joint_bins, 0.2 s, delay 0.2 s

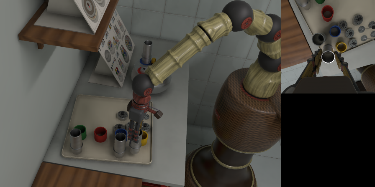R joints -19 33 22 71 0 54 52, 686 227 151, 0 -1 -100, -54 -84 1, 46. Torso joints 251. Camera 883 1023 1168, -17 -70 -69, -98 15 9

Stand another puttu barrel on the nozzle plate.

134 112 132 144 128 125 122 72 128
